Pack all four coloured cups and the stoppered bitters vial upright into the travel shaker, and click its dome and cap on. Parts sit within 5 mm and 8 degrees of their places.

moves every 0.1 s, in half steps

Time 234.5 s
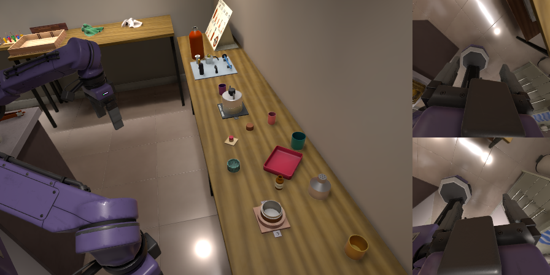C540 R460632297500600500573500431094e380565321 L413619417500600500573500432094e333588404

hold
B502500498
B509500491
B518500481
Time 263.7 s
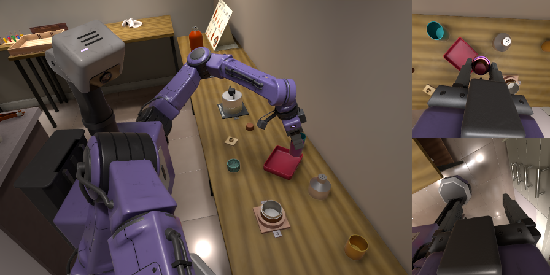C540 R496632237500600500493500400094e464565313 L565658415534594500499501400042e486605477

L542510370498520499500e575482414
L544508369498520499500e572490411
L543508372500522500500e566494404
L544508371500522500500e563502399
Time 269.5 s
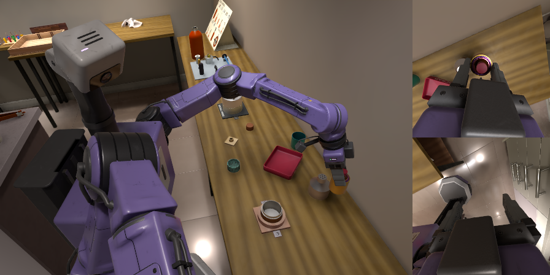C540 R496632237500600500493500400094e464565313 L587662383531594486460499408049e509610449

L489500630e458510593
L490500632e456512587
L490500632e453516582
L489498630e452516574
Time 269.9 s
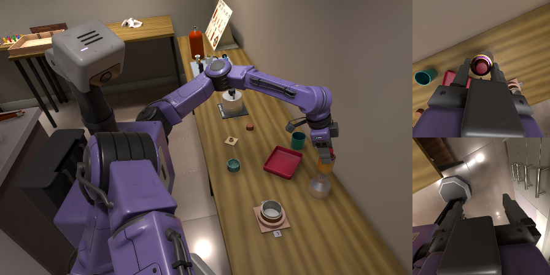C540 R496632237500600500493500400094e464565313 L585662406531594486460499408049e501612465

L489498628e451518568
L489498628e449518562
L489498628e451518555
L489500630e450522552
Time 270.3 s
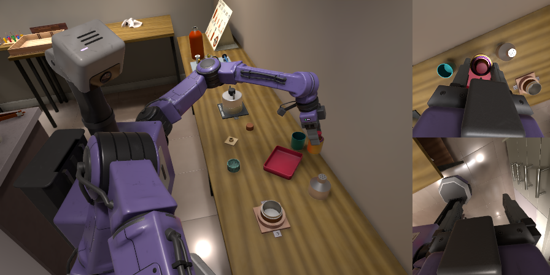C540 R496632237500600500493500400094e464565313 L583662428531594486460499408049e492615476

L489502628
L490510626
L490522617
L492534602502498499500
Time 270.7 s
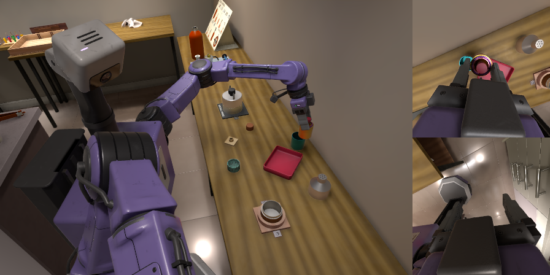C540 R496632237500600500493500400094e464565313 L581663450531594486460499408049e484619484

L495538570
L496536538
L498522513
L499510502
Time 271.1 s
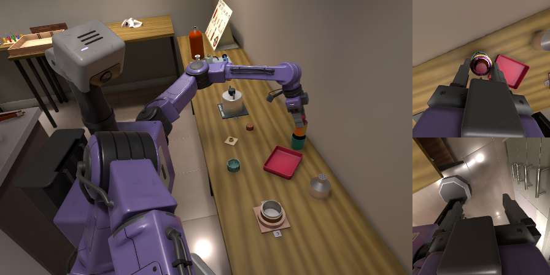C540 R496632237500600500493500400094e464565313 L580670460531594487461500408049e481621486

hold
hold
hold
L499506498
L499514498
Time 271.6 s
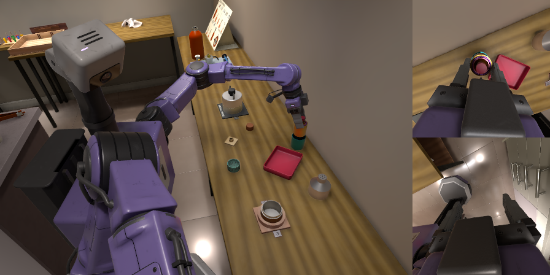C540 R496632237500600500493500400094e464565313 L580671460531594487461500408049e481621486

L498520499
L498524501
L498536501
L499548498
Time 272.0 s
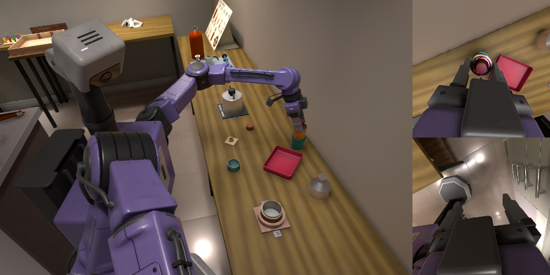C540 R496632237500600500493500400094e464565313 L580675460531594487461500408049e481622486

L499554498e502522501
L499552498e501522502
L498538501e499518502
L498524501500500500516e500504500
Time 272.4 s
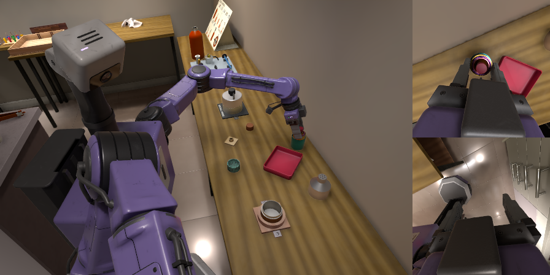C540 R496632237500600500493500400094e464565313 L580684459531594487461500408049e482626487

hold
hold
hold
hold
L500502500501498502500
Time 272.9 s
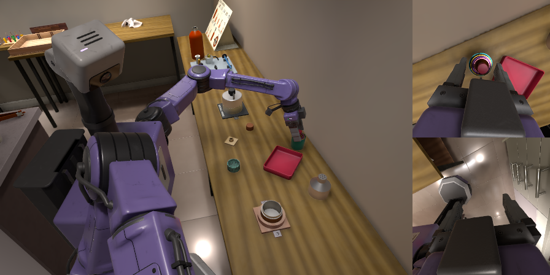C540 R496632236500600500493500400094e464565313 L580686459531594487461500408065e482625486

L500500500501492504500
L500500500500486508500
L500500500501478512500
L500500500502472516500
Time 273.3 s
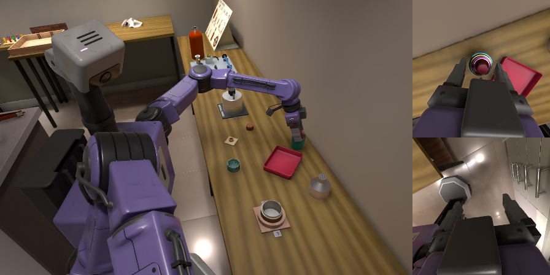C540 R496632237500600500493500400094e464565313 L580686459528595489467499406065e484625485

L500500500503468518500
L500500500504466520500
L500500500504466520500
L500500500504466520500
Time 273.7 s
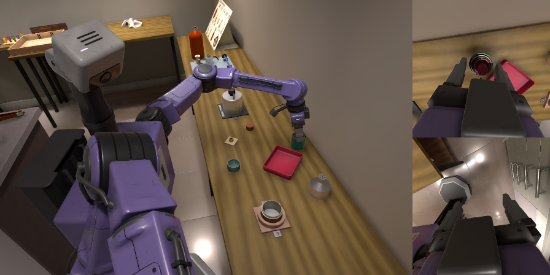C540 R496632237500600500493500400094e464565313 L580686460520598495484498401065e489622481

L498502501505470517500
L500504500504476513500
L500506500503484510500
L499510498
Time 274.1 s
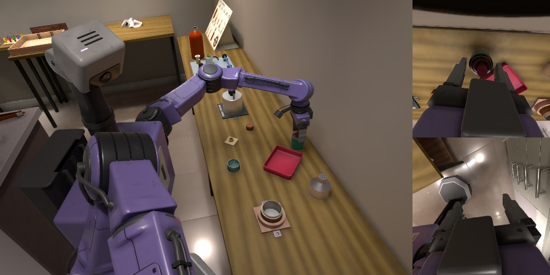C540 R496632237500600500493500400094e464565313 L580686459510599500503500400065e493621477

L498514501501496502500e504510499
L500514500
L500510500
hold
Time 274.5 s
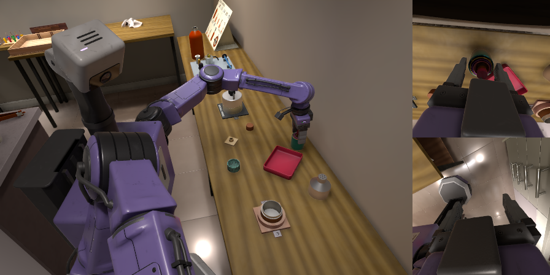C540 R496632237500600500493500400094e464565313 L580689460509600500505500400065e494622477

hold
hold
L500500500500500500484
hold
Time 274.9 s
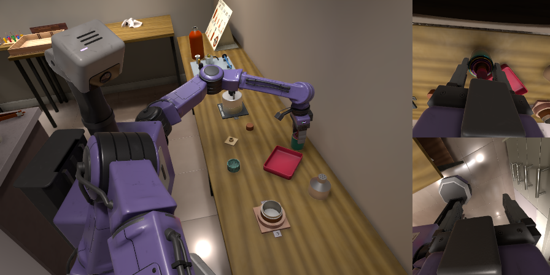C540 R496632237500600500493500400094e464565313 L580689459509600500504500400055e494622477

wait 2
L500492500
L500480500
L499454498500500500490
L497424497
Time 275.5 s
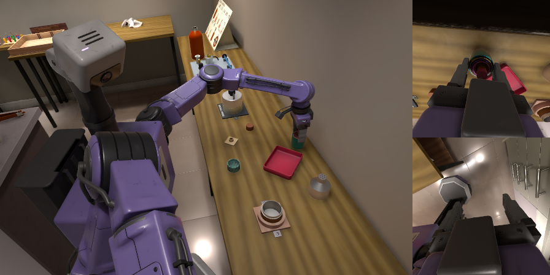C540 R496632237500600500493500400094e464565313 L580686460509600500505500400055e494621477

L493394491
L491378484e489464499
L486376473
L478380460
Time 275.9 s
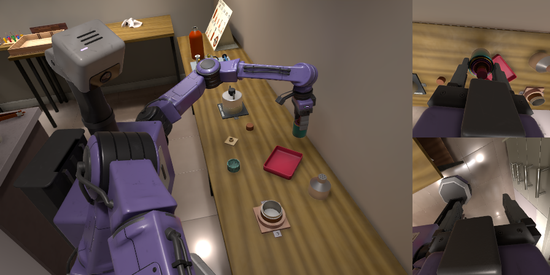C540 R496632237500600500493500400094e464565313 L579667457509600500505500400055e492615477

L469396440
L456420419
L449452400
L442484392e491482498
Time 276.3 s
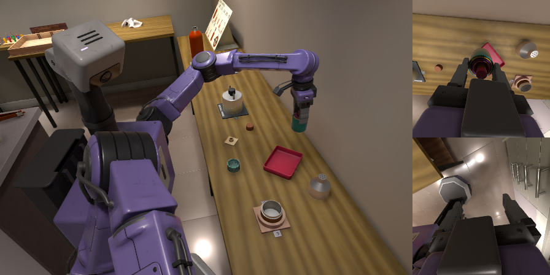C540 R496632237500600500493500400094e464565313 L572653445510600500504500400055e490607476

L441508388e498492499
L441520388
L441526386
L441526386
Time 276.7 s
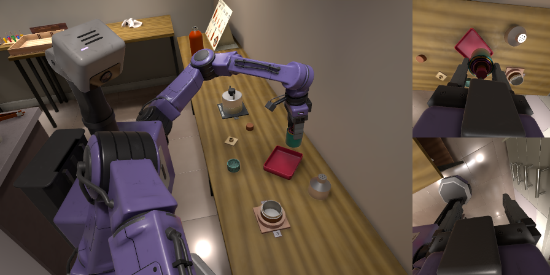C540 R496632237500600500493500400094e464565313 L564654428509600501505500400055e490605475

L438526385e516488477
L439526386
L441526386
L441528388
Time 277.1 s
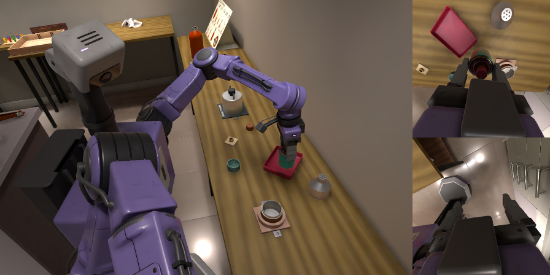C540 R496632237500600500493500400094e464565313 L552660406509600501505500400055e493603470

L441526388e531482450
L441528388e534486445
L442528390e534488438
L446530397e531488435
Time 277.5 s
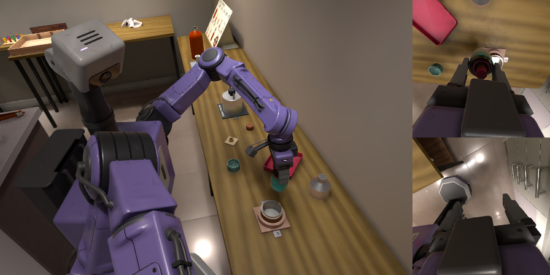C540 R496632237500600500493500400094e464565313 L542665386509600501505500400055e499599460

L455528415
L469526440
L482518466
L492510486
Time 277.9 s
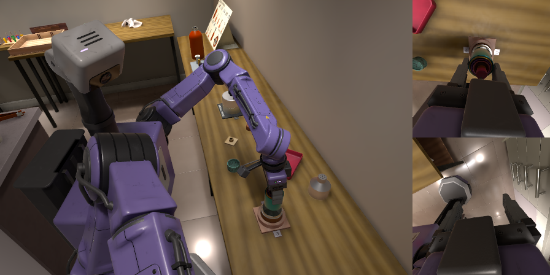C540 R496632236500600500493500400094e464565313 L536670374509600501505500400055e503598451

hold
hold
hold
L498506501
L498514501
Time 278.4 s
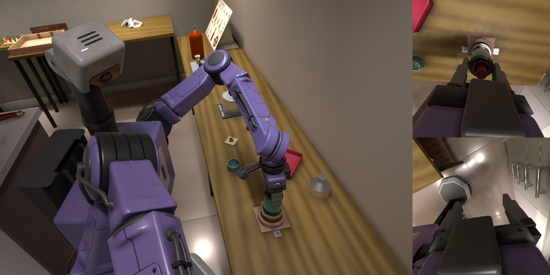C540 R496632236500600500493500400094e464565313 L536671374509600500504500400055e503598451

L499522502
L498526501
L500532500e510518499
L498542501e513524501
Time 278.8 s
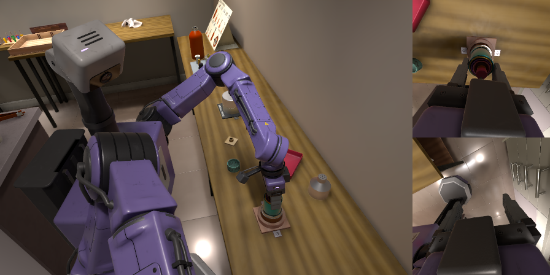C540 R496632237500600500493500400094e464565313 L536675374509600500504500400055e504600451

L500548500
L500550500
L500538500
L498526501500500500513
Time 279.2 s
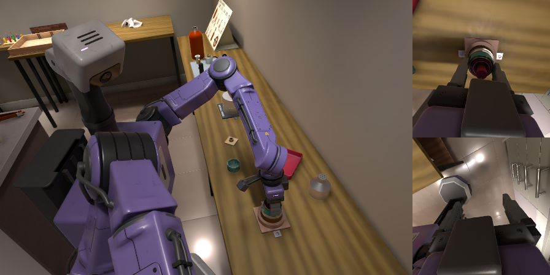C540 R496632237500600500493500400094e464565313 L536684374509600500504500400055e506604450

hold
hold
hold
L500498500
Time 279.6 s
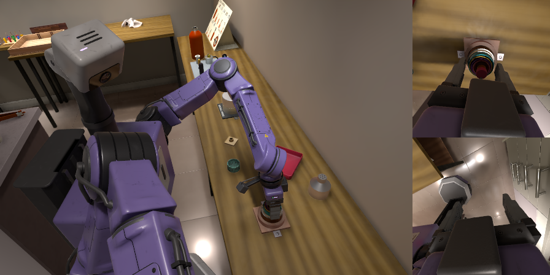C540 R496632237500600500493500400094e464565313 L535685374509600500504500400068e506604450

L500488500
L502472499
L507446502e488482510
L517424508500500500481e483476513
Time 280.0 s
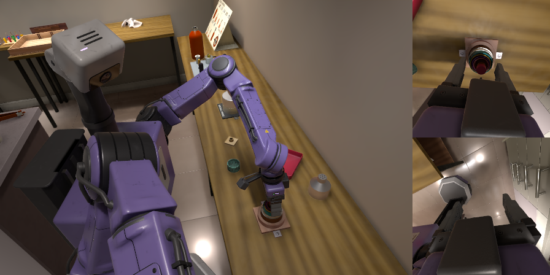C540 R496632236500600500493500400094e464565313 L536680374509600500504500400068e506603450

L539416520501500502500e483480515
L564424534499500504500e487488514
L586450546500500506500e498504509
L600476553500500506500e507516502
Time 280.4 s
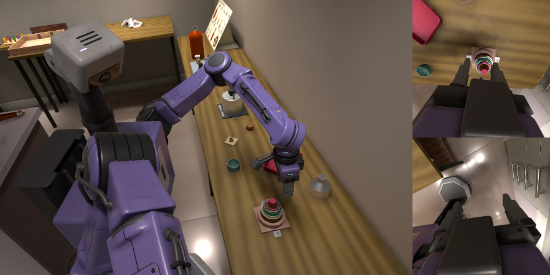C540 R496632236500600500493500400094e464565313 L547668380507600500504499400049e503600453

L607500555500500506500e515528496
L609514554e521536488
L607524555501500504500e526540480
L605528553501500504500e526540474
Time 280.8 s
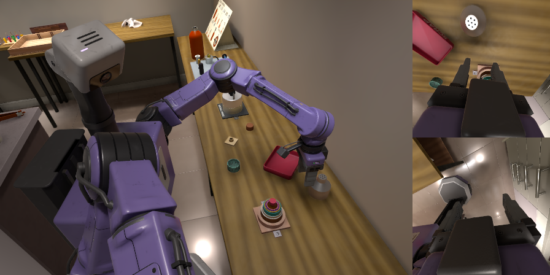C540 R496632237500600500493500400094e464565313 L566670390503600500504499400049e507606451

L600528551e526538468
L590530545501500504500e525540462
L568528535
L543524521501500502500
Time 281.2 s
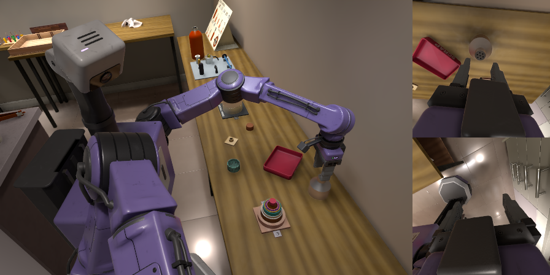C540 R496632237500600500493500400094e464565313 L581674397500600500504500400049e511613445

L521514509
hold
L500502500
hold
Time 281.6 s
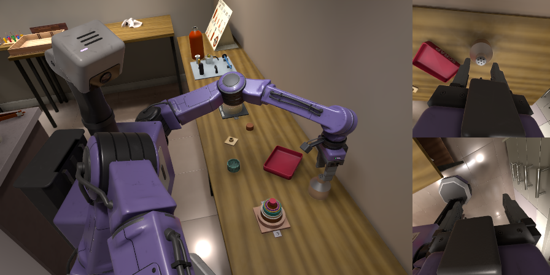C540 R496632237500600500493500400094e464565313 L582676398500600500504500400049e512614443

hold
L500510500500500500492
L502520499
L502532499
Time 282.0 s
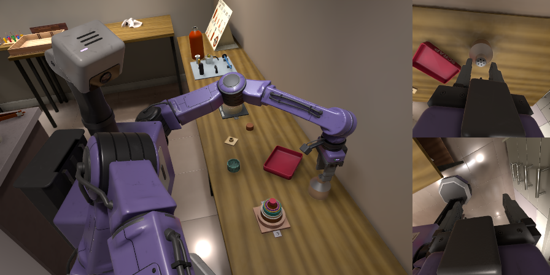C540 R496632237500600500493500400094e464565313 L582678398500600500504500400041e512615443

L502538501
L500534500
L498526501
L498514501
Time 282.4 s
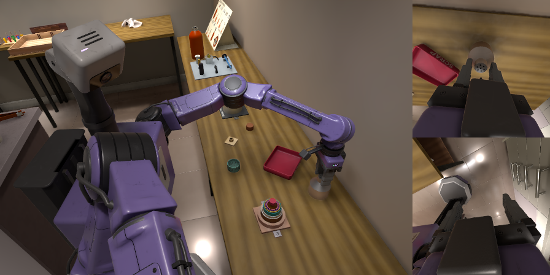C540 R496632237500600500493500400094e464565313 L582683398500600500504500400041e513617443

L500506500
hold
hold
L500500500
L500500500500500500467
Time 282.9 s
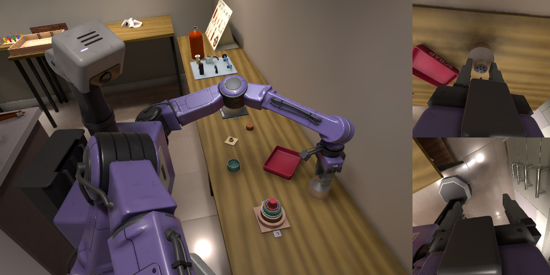C540 R496632236500600500493500400094e464565313 L583684398500600500504500400041e513617443

hold
hold
hold
L500492500
L498482501
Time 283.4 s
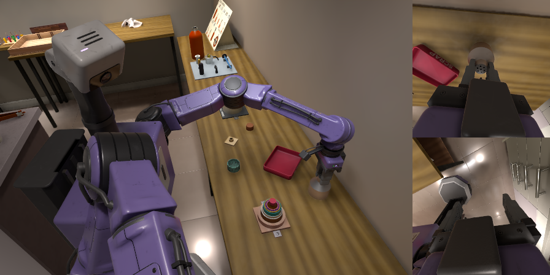C540 R496632237500600500493500400094e464565313 L583684398500600500504500400028e513617443

L495458497e495486505
L486432494e493472506
L471412485e487458512
L452406476e480446516
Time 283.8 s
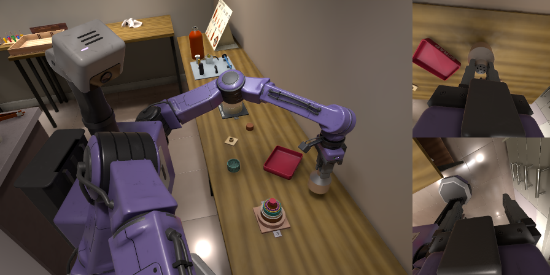C540 R496632237500600500493500400094e464565313 L580672396500600500504500400028e511613444

L430414466e477446521
L413430456e472448525
L401446451e472452525
L393460447e472456520
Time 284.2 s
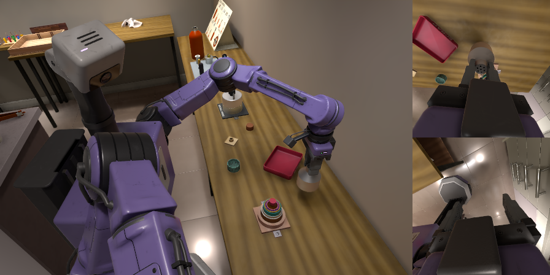C540 R496632237500600500493500400094e464565313 L565660389501600500504500400028e507604449

L391470446e475460515
L389474444e477462508
L393480445e480464502
L398484448e482468497
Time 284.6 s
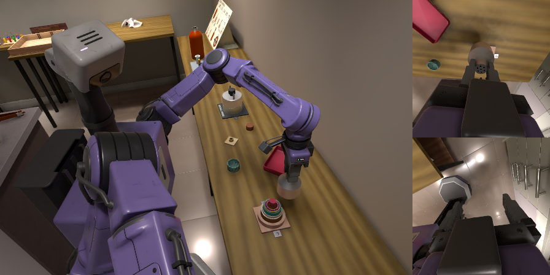C540 R496632237500600500493500400094e464565313 L546656379501600500504500400028e502597451

L415492458e486476496
L437500470e493486496
L463504481
L483504492
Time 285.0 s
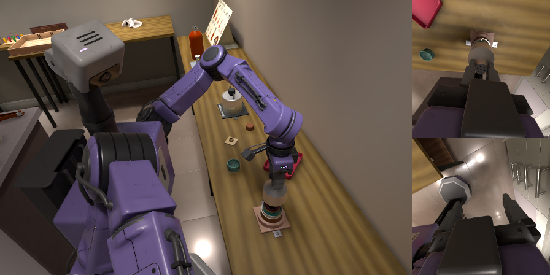C540 R496632236500600500493500400094e464565313 L536656374500600500504500400028e501594450

hold
hold
hold
L498508499
L499520498
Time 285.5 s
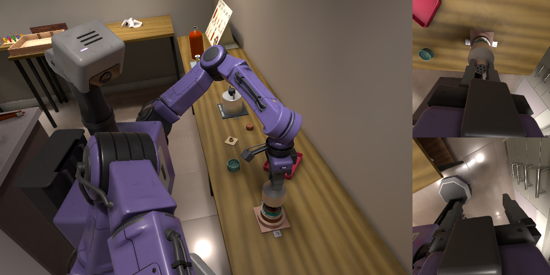C540 R496632237500600500493500400094e464565313 L536656374500600500504500400028e501594450

L499536498
L500546500
L498552501
L500550500e513522501
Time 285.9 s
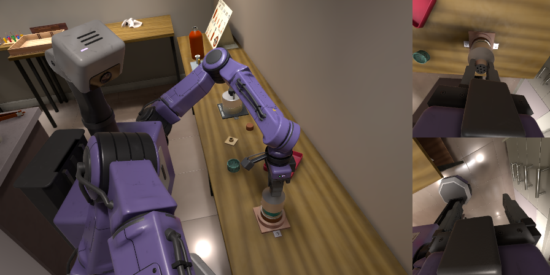C540 R496632236500600500493500400094e464565313 L536665374500600500505500400028e502596450

L500544500e513524501
L500534500e511520501
L498530501
L500526500
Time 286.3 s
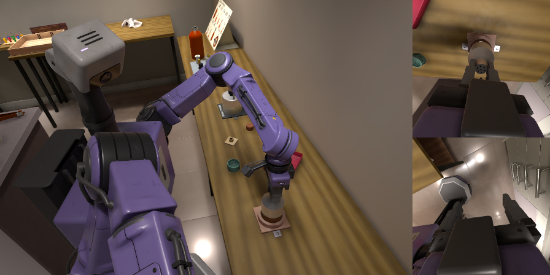C540 R496632237500600500493500400094e464565313 L536671374500600500504500400028e504599450

L500526500
L500522500
L500526500
L500530500
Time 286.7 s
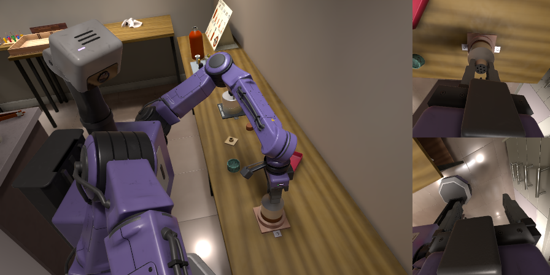C540 R495631237500600500493500400094e464565313 L536672374501600500505500400028e504600450

L500530500
L500534500
hold
hold
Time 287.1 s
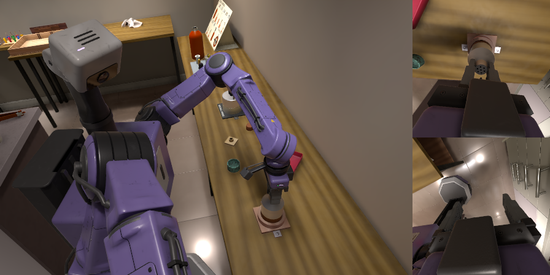C540 R495632237500600500493500400094e464565313 L536673374501600500505500400029e504600450

hold
L500520500
L500510500
L499502498
L499494498501500502515e500500500
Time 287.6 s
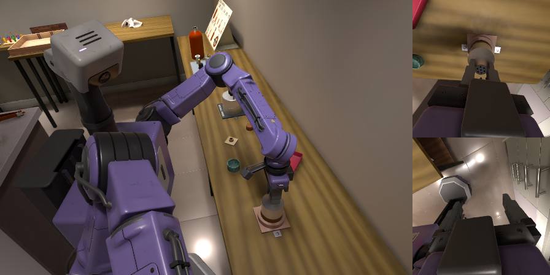C540 R496632237500600500493500400094e464565313 L536673374501600500505500400028e504600450

hold
hold
hold
L499496502
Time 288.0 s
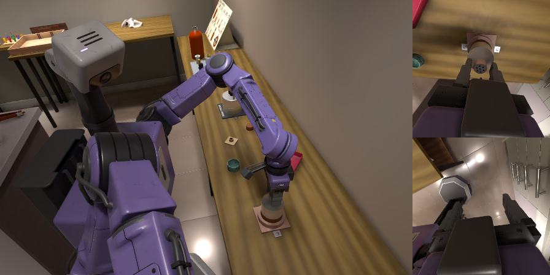C540 R496632236500600500493500400094e464565313 L536672374500600500505500400043e504600450

L501486502
L501470502
L500440508
L499416519500500500512e476470517
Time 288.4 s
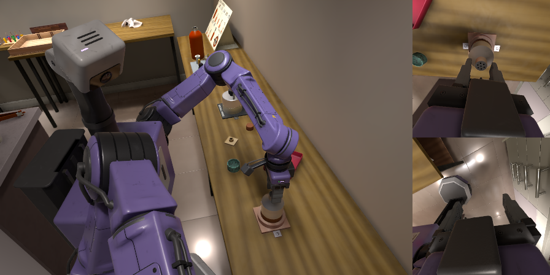C540 R496632236500600500493500400094e464565313 L536667374500600500505500400043e503598450

L500412550e464476541
L499430584e456490566
L498466611e452508586
L498498625e450526595
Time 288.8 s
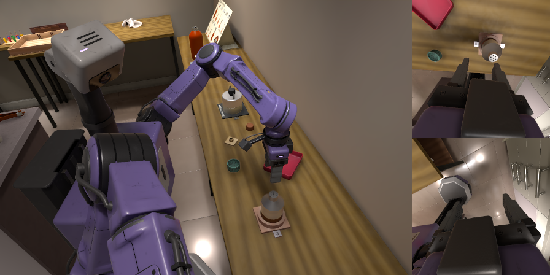C540 R496632236500600500493500400094e464565313 L536654386501600500505500400055e496595460

L499524627e448542596
L499538627e445550591
L499544627e441556585
L497544628e439560578
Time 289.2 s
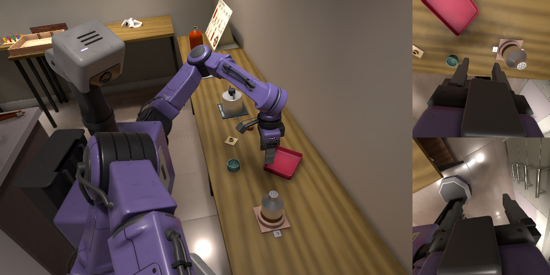C540 R496632236500600500493500400094e464565313 L535659408501600499505499400055e486603477

L497544628e435564572
L497546628e433564563
L498544625e432564555
L498544625
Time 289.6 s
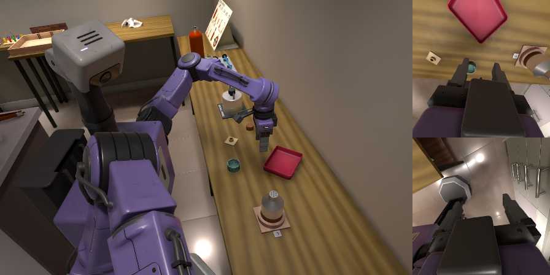C540 R496632237500600500493500400094e464565313 L535667430500600499505499400055e474614488

L498544625
L497546628
L497546628
L497544628
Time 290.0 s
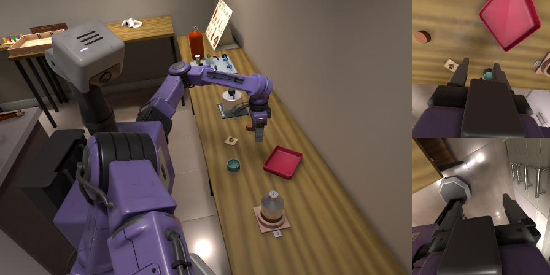C540 R496632237500600500493500400094e464565313 L535674452500600499505499400055e462625495

L499544627
L499544627
L499546627
L498546625
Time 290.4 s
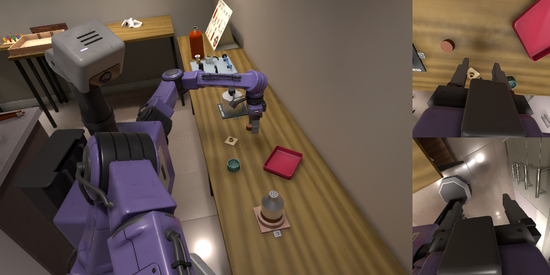C540 R496632237500600500493500400094e464565313 L534681473500600499505499400055e454632497

L497546619
L498546609
L499540584
L499532554
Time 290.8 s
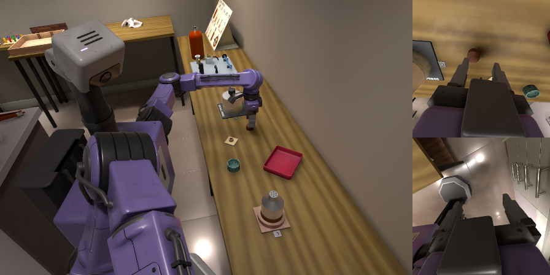C540 R496632237500600500493500400094e464565313 L534689492500600499505499400055e450635497

L499520527
L499510511
hold
hold
